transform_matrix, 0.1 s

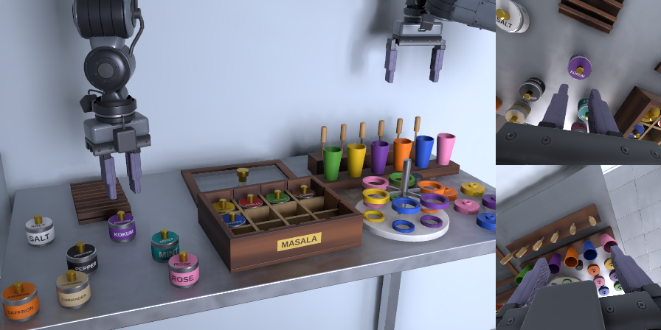R 377 -5 217, 0 0 -100, 0 -100 0, 94. L 52 612 106, 0 -1 -100, 46 -89 0, 32. Base. Camera -786 469 479, 92 -8 -37, -8 -100 0
right matrix: 1.000 0.000 0.000 0.377 0.000 -1.000 0.001 -0.005 0.000 -0.001 -1.000 0.217; gripper: 0.094
left matrix: 0.887 0.462 -0.003 0.052 0.462 -0.887 -0.007 0.612 -0.006 0.005 -1.000 0.106; gripper: 0.032
base: 0.000 0.000 0.000

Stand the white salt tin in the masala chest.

right matrix: 1.000 0.000 0.000 0.377 0.000 -1.000 0.000 -0.005 0.000 0.000 -1.000 0.217
left matrix: 0.895 0.445 -0.002 0.058 0.445 -0.895 0.002 0.665 -0.001 -0.003 -1.000 0.106
